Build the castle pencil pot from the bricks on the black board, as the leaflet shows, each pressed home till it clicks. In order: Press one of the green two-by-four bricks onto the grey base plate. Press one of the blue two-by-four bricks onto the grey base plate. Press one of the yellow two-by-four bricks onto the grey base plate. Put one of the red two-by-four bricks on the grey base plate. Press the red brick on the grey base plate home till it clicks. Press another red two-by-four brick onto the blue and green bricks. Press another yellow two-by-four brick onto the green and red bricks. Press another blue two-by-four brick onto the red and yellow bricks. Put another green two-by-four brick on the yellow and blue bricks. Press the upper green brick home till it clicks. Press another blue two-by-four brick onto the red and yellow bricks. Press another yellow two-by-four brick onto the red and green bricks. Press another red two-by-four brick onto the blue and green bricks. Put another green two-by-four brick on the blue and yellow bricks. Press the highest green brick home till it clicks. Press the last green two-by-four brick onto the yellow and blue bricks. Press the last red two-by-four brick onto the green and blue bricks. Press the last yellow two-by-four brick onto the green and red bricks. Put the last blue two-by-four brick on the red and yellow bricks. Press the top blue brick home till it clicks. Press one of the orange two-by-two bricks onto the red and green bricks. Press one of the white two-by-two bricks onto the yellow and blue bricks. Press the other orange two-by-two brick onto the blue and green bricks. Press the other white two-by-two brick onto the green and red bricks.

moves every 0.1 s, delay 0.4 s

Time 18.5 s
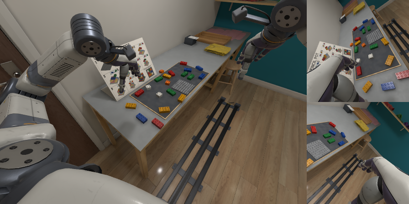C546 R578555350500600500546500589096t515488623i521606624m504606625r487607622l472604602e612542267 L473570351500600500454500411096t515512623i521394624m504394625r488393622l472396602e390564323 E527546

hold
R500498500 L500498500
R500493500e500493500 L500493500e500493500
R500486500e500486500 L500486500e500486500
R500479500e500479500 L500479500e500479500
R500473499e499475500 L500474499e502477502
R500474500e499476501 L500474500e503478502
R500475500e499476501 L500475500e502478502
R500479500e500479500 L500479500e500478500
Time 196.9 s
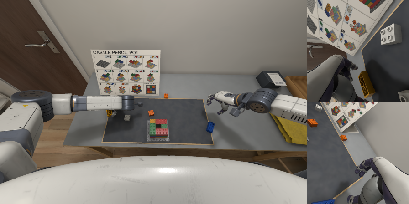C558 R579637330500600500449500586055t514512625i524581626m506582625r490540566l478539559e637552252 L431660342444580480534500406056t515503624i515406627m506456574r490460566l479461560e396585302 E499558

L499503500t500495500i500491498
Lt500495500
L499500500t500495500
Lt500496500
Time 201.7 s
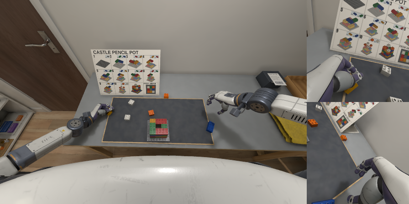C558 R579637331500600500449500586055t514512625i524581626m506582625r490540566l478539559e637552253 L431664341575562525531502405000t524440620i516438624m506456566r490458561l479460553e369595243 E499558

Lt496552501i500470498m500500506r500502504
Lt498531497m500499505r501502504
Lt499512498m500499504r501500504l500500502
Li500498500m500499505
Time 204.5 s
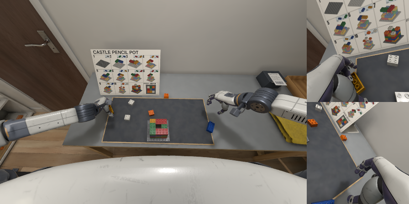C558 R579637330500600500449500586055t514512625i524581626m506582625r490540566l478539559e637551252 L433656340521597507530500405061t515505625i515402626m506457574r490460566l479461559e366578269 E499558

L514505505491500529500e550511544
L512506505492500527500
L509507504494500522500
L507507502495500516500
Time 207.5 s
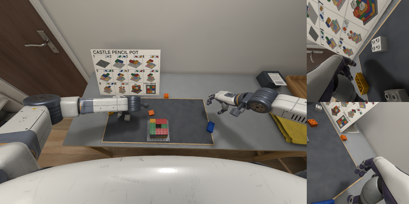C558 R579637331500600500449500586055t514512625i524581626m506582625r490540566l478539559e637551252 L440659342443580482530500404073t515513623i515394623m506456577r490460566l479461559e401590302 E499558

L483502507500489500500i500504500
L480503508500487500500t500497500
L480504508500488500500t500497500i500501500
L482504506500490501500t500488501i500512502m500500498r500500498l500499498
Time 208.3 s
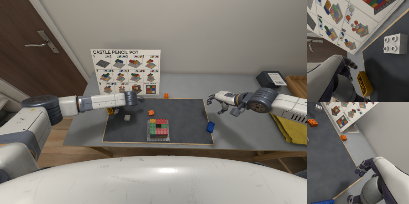C558 R579637330500600500449500586055t514512625i524581626m506582625r490540566l478539559e637551252 L432660345447580472546500411054t516500625i515406626m506456574r490460566l479461559e400590301 E499558

L494509497t500510499i500489499m500500502r500500501l500500502
L496506498t500509499i500491499r500500501
Lt500509499
Lt500503499
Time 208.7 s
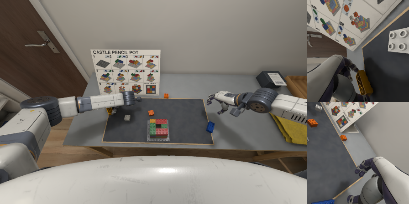C558 R579637331500600500449500586055t514512625i524581626m506582625r490540566l478539559e637552252 L428664345448580470550500414043t516493625i515414626m506456573r490460565l478461558e399591300 E499558

L500500500
Lt500499500
Li500501500
Lt500493500i500505500
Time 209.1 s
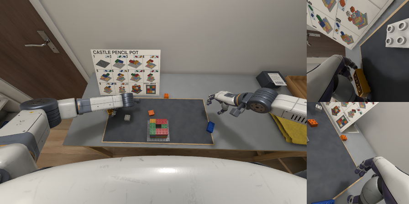C558 R579637331500600500449500586055t514512625i524581626m506582625r490540566l478539559e637552252 L427666344448580470550500414055t515501624i515405625m506456574r490460566l478461560e399592299 E499558

Lt500494500i500505500
Lt500494500i500505500
Lt500494500i500505500
Li500505500
Lt500495500i500505500
Lt500495500i500505500
Lt500494500i500506500l501500499
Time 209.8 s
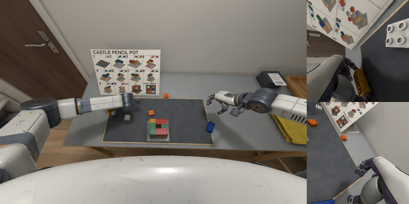C558 R579637331500600500449500586055t514512625i524581626m506582625r490540566l478539559e637552252 L427666344448580470550500414045t515494624i515411625m506456574r490460566l478461560e399592299 E499558

Lt500484499i501516499m500500497r500500497l501500497
Lt501475497i502525497
Lt501474496i502526496m500500497r500500497l501500497
Lt502472495i502527495m500500497r500500497l501500497
Lm500500497
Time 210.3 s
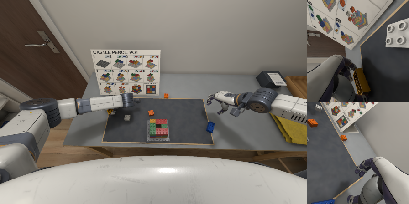C558 R579637331500600500449500586055t514512625i524581626m506582625r490540566l478539559e637552252 L427666344448580470550500414039t515490624i515415625m506456574r490460566l479461559e399592299 E499558

Lm500500497r500500497l500500498
Lm500500497r500500497l500500498
hold
Lt501473495m500500497r500499498l500499498
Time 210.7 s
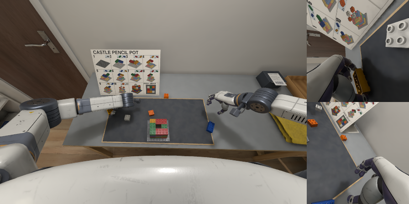C558 R579637331500600500449500586055t514512625i524581626m506582625r490540566l478539559e637552252 L427666344448580470550500414037t515489624i514417625m506456570r490460561l479461555e399592299 E499558

hold
hold
L500495500t501475496i503525496m500499498r499499499l500499499
L500491500501500499500t501477497i503523497
L500488500504500494500t501479497i503521497r500499499l500499499
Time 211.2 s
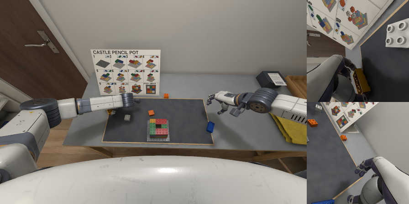C558 R579637331500600500449500586055t514512625i524581626m506582625r490540566l478539559e637552252 L427666344448580470550500414037t515489624i514417625m506456565r490459558l479460552e399592299 E499558

L500489499507500487500t500480498i502520498r500499499
L501490497512500479500t500481498i501519498r500498499
L501492496515500474500e460489471
L501495496517500471500t501482498i501518498e458488465
L500496497517500470500t502482498e460487462
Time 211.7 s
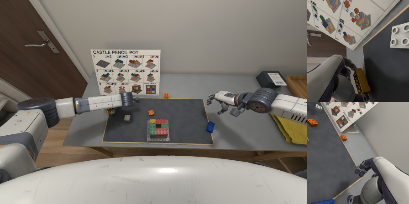C558 R579637330500600500449500586055t514512625i524581626m506582625r490540566l478539559e637552252 L427663344450581471550501414038t515489624i515416625m506455563r490458557l478459551e397591299 E499558

L501498496517500470500e463488459
L501499496517500470500i502517498
L502501496518500470500t501483498
L501502496518500470500
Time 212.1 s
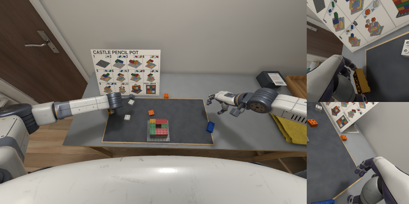C558 R579637331500600500449500586055t514512625i524581626m506582625r490540566l478539559e637552252 L428660344477597488550501413038t514489624i515417625m506455563r490457556l478458551e383587289 E499558

L501503497518500470500
L501504497517500470500
L501506497517500470500
L502507497517500471500
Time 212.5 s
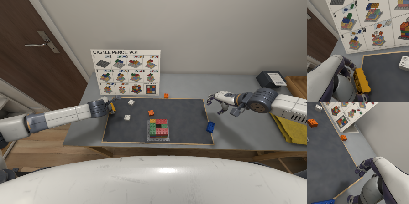C558 R579637331500600500449500586055t514512625i524581626m506582625r490540566l478539559e637552252 L430660343516598510550501414038t515489624i516416625m506455563r490457556l478458551e370583273 E499558

L501511497513500477500
L501514497509500483500
L500514498505500491500e511524479
L500511499e509518485
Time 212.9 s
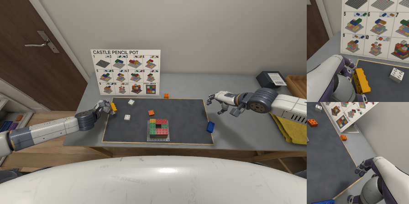C558 R579637331500600500449500586055t514512625i524581626m506582625r490540566l478539559e637552252 L432660343551580531551501414038t515489624i516417625m506455563r490457556l478458551e365583260 E499558

L500505500
L500502500
hold
hold
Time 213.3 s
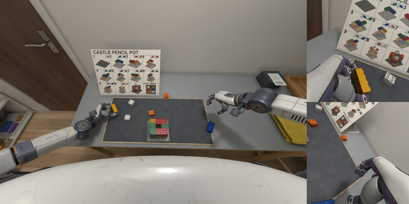C558 R579637331500600500449500586055t514512625i524581626m506582625r490540566l478539559e637552252 L433664342569561540550500414038t515489624i516417625m506455563r490457556l478458551e368592249 E499558

hold
Lt501491500i500509500
Lt500499500i500501500
Lt500502500i500498500e501503497
Lt500504500i500496500
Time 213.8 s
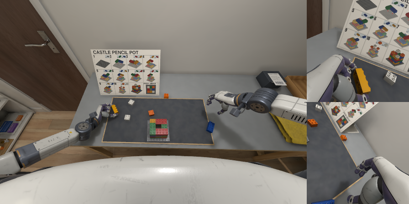C558 R579637330500600500449500586055t514512625i524581626m506582625r490540566l478539559e637552252 L433665342569560540550500414038t515489624i516417625m506455563r490457556l478458551e369594247 E499558

Lt500509500i500491500m500501502r500501502l500501501
Lt500514500i500487500m500501506r500502504l500501503
Lt500510500i500491500m500502507r500503505l501502506
Lm500501507r500501506
Lm500500505l500500502
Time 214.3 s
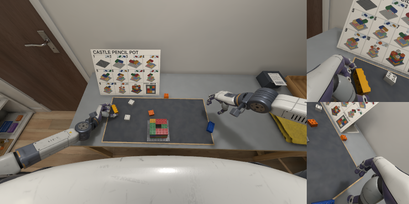C558 R579637330500600500449500586055t514512625i524581626m506582625r490540566l478539559e637552252 L433665342569560540551500414043t515492624i515414625m506455563r490457556l478458551e369595247 E499558

Lr500499503l500500502
L499499500m500499502r500500502e502502495
L498498499l501501502e501502493
L496496497r500501501l500500502e500500491
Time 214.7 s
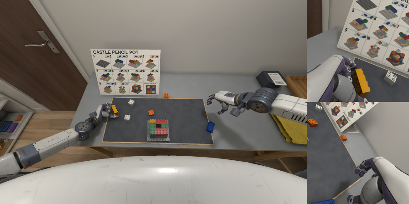C558 R579637331500600500449500586055t514512625i524581626m506582625r490540566l478539559e637551252 L433665342569560540550500414060t515505625i515402625m506457570r490460562l479461556e369595247 E499558

L493493495r500501501e497497490
L490489494l500500501e495493487
L487487493e493491486
L490485494499500502500e491486493
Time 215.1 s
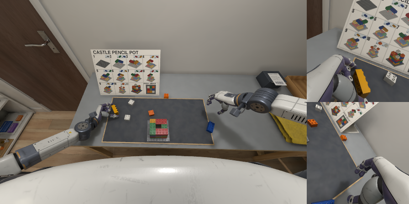C558 R579637331500600500449500586055t514512625i524581626m506582625r490540566l478539559e637552252 L433665342569560540550500414061t515505625i515402625m506456574r490459565l479461558e370595245 E499558

L496487498497500506500e489481508
L503489502493500512500e489477525
L506492505489500519500
L508493506486500524500
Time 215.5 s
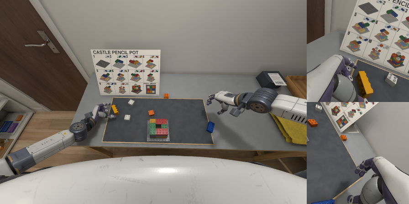C558 R579637330500600500449500586055t514512625i524581626m506582625r490540566l478539559e637552252 L430661340569560540550500414061t515505625i515402625m506456574r490460566l478461560e368593241 E499558

L510494506484500527500
L512495505483500527500
L513497506483501528500
L514498507483501527500e525517545
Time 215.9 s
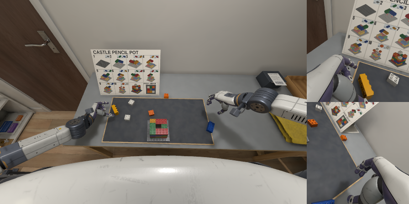C558 R579637331500600500449500586055t514512625i524581626m506582625r490540566l478539559e637552252 L429657340559572536551501414061t515505625i515402625m506456574r490460566l478461560e364586248 E499558

L514499508483500527500
L513499508483500528500
L514501508484500528500
L513502508484500528500e545511550
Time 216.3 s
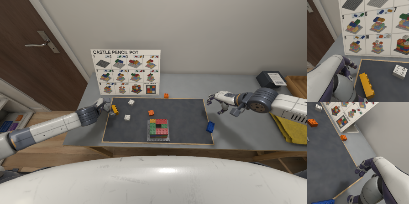C558 R579637331500600500449500586055t514512625i524581626m506582625r490540566l478539559e637552252 L432656342530594518551501414061t515505625i515402625m506456574r490460566l478461560e368587262 E499558

L513504508484500528500e548507548
L512504509485500527500e548505543
L512506507486500525500
L509506505489500521500
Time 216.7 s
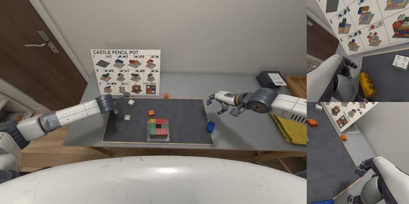C558 R579637331500600500449500586055t514512625i524581626m506582625r490540566l478539559e637552252 L435656343495600497550500413061t515505625i515402625m506456574r490460566l478461560e380594279 E499558

L506507503491500515500
L503506502494500510500
hold
hold
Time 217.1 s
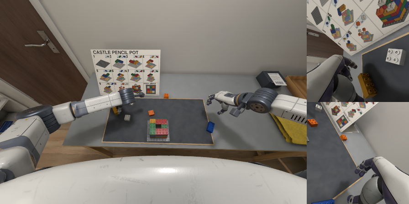C558 R579637330500600500449500586055t514512625i524581626m506582625r490540566l478539559e637552252 L438657345461589477550500414061t515505625i515402625m506456574r490460566l478461560e398596295 E499558

hold
L496506498t500496500i500505500
L492511496
L490514494t500496500i500504500
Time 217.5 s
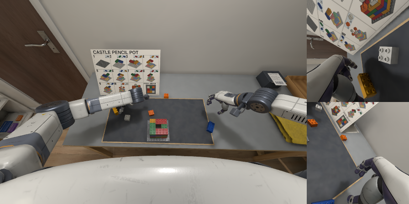C558 R579637331500600500449500586055t514512625i524581626m506582625r490540566l478539559e637552252 L440659346448580469550500414061t515505625i515402625m506456574r490460566l478461560e407598300 E499558

L491512495t500496500i500504500
L494509496t500496500i500504500
L496506498t500497500i500504500
Lt500497500i500504500
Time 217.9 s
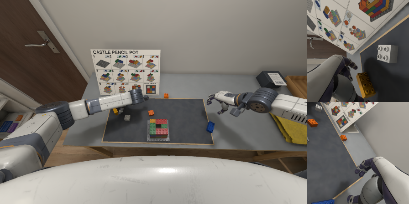C558 R579637331500600500449500586055t514512625i524581626m506582625r490540566l478539559e637552252 L438661345448580469550500414055t515502625i515406626m506456574r490460566l478461560e406598299 E499558

L499501500t500497500i500504500
Lt500497500i500504500
Lt500497500i500504500
Lt500497500i500504500
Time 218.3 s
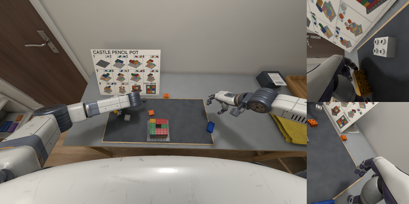C558 R579637331500600500449500586055t514512625i524581626m506582625r490540566l478539559e637552252 L436665344448580470550500414049t515497625i515411626m506456574r490460566l478461560e405599297 E499558

L500500500t500497500i500504500
Lt500499500i500502500
L500499500t500492500i500508500m500500498r500499498l501500498
L500495500t501485499i501515498m500500497r500500497
L500491500501499499500t501483499i501517498m500500497r500500497l501500497
L499490500504499493500t501481498i501518497m500500497r500500497
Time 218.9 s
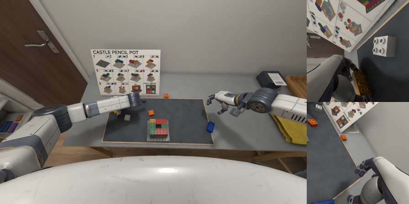C558 R579637331500600500449500586055t514512625i524581626m506582625r490540566l478539559e637552252 L435665344448580470550500414042t515493625i515417626m506456574r490460566l478461560e405599297 E499558

L498492499508500487500m500500497r500500497l501500497
L495494497512500479500m500500497r500500497e463492479
L495496496515500474500i502518498m500500497r500500497l500500498e456490471
L494497496517500471500m500500497r500499497l500500498
L494499496517500471500
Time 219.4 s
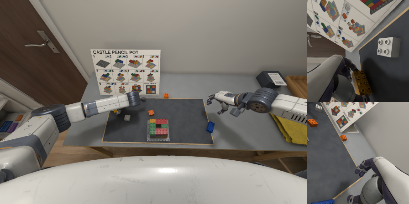C558 R579637330500600500449500586055t514512625i524581626m506582625r490540566l478539559e637551252 L435662344450582471551500414039t515492625i515419625m506456570r490460562l479461557e403599297 E499558

L494500496517500471500t500482499m500500497l500499498
L494501496517500470500r499499498
L494502496518500470500
L493503497518500470500m500499499r499499499l500499499
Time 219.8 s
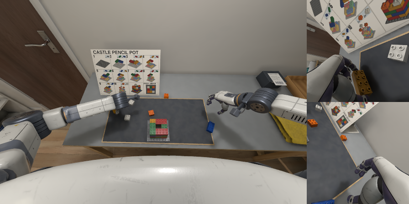C558 R579637331500600500449500586055t514512625i524581626m506582625r490540566l478539559e637552252 L435661343478597487551500414039t515492624i515419625m506456566r491460559l479461554e388595287 E499558

L494504497518500470500e478487461
L494504497517500470500
L495506497517500470500r500498499l500499500
L495508497517500471500
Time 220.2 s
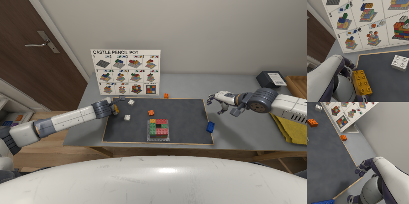C558 R579637331500600500449500586055t514512625i524581626m506582625r490540566l478539559e637552252 L434661343516598510551500414039t514492624i515419625m506456564r490459557l479460552e373591270 E499558

L497512497514500477500
L497515497509500484500e518534462
L498514498e517528472
L498510499502499497500e512518483
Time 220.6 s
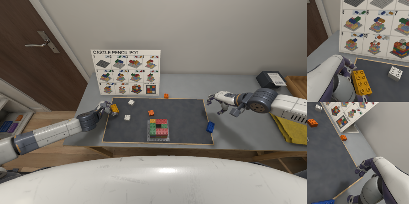C558 R579637331500600500449500586055t514512625i524581626m506582625r490540566l478539559e637552252 L433662343552580531551500414040t514492624i515419625m506455563r490458556l478459551e367588256 E499558

L500504500
hold
hold
hold
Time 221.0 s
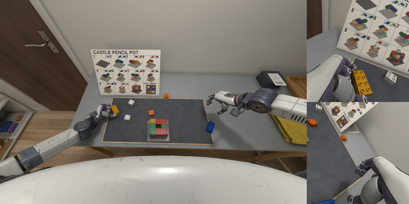C558 R579637331500600500449500586055t514512625i524581626m506582625r490540566l478539559e637552252 L433666342569561540550500414040t514492624i515419625m506455563r490457556l478458551e372599242 E499558

Lt501491500i501509500
Lt500501500i500501500
Lt500502500i500498500e502503497
Lt500504500i500496500
Lt500509500i500488500m500501503r500501502l500501501
Li500489500m500500506r500504504l500500503
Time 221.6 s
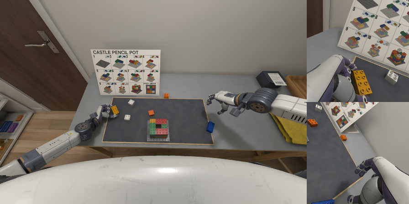C558 R579637331500600500449500586055t514512625i524581626m506582625r490540566l478539559e637552252 L433667342569560541551500414040t514492625i515418626m506455563r490457556l478458551e373600241 E499558

Lt501503500m500500506r500501505l500501504
Li500499500m500500506r500501503l501503504
Lm500501505r500499504l501502504
Lm500501504l501501504
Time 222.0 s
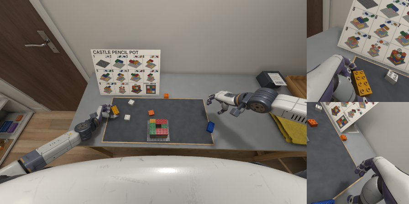C558 R579637331500600500449500586055t514512625i524581626m506582625r490540566l478539559e637552252 L433667342569560541551500414052t514500625i515409626m506456565r490458557l478459552e374601240 E499558

L499500500r500499503e502502496
L498498499r500500502e501501494
L495496497e499499492
L493492495r500501501e495494492
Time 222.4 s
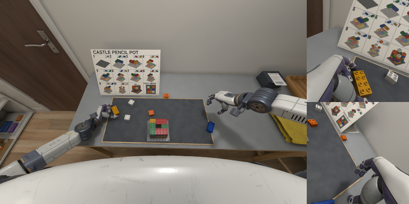C558 R579637331500600500449500586055t514512625i524581626m506582625r490540566l478539559e637552252 L433667342569560541551500414055t515501625i515406626m506456572r490459562l478461557e374601240 E499558

L489489494r500501501
L487486492
L489488494
L494493496
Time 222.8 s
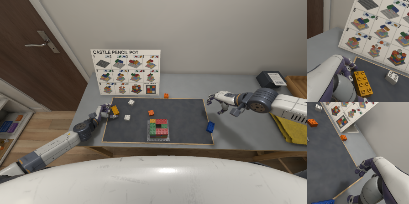C558 R579637330500600500449500586055t514512625i524581626m506582625r490540566l478539559e637551252 L432666342569560541551500414054t515501625i515406626m506457574r490459565l479461559e374601238 E499558

hold
hold
hold
Li500499500m500500501
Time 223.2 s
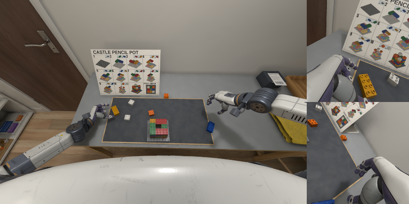C558 R579637331500600500449500586055t514512625i524581626m506582625r490540566l478539559e637552252 L428661339569560541551500414054t515501625i515406626m506457574r490460566l479461559e370597235 E499558

Lt500503500i502496500m499499512
Lt500507500i505492500m498486535
Lt500510499i507491499m499463546
Lt500508498i506493498m501443535
Li504497499m502454515
